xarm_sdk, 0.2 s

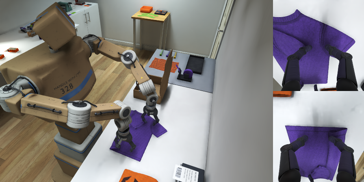R 428 -72 34, 0 0 -100, -100 0 0, 60, tips 0 -38 146, 0 38 146. L 492 160 33, 1 0 -100, 100 0 1, 36, tips 0 27 146, 0 -26 147. Base. Camera 719 -574 947, -31 70 -64, 91 41 0
right.set_servo_cartesian([428.1, -72.3, 34.2, -179.7, -0.2, -89.9])
right.set_gripper_position(402)
right.move_thumb(0.0, -38.4, 145.8)
right.move_index(0.0, 37.9, 146.5)
left.set_servo_cartesian([491.8, 159.7, 32.7, 179.7, 0.1, 90.0])
left.set_gripper_position(245)
left.move_thumb(0.0, 26.8, 146.0)
left.move_index(0.0, -26.1, 146.5)
base.move(0.0, 0.0, 0.0)

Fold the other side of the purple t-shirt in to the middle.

right.set_servo_cartesian([427.9, -72.4, 34.2, -179.8, -0.2, -89.9])
right.set_gripper_position(404)
right.move_thumb(0.0, -38.1, 145.9)
right.move_index(0.0, 37.7, 146.5)
left.set_servo_cartesian([491.1, 159.7, 32.7, 179.8, 0.1, 90.0])
left.set_gripper_position(244)
left.move_thumb(0.0, 27.4, 146.0)
left.move_index(0.0, -26.1, 146.3)
base.move(18.9, 0.0, -0.2)
